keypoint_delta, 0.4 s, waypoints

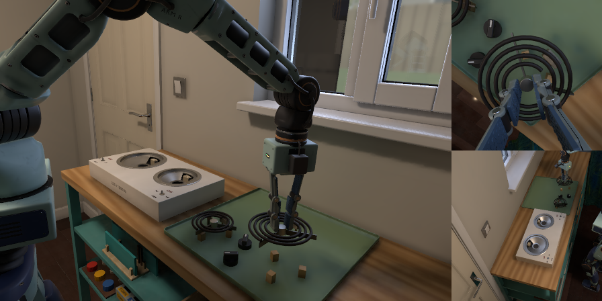R 139 338 590, 0 100 0, 97 0 26, 21. Base. Camera 470, 1 30 96, 100 -4 0

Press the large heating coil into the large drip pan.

R393482625521500504481500494 B500500500
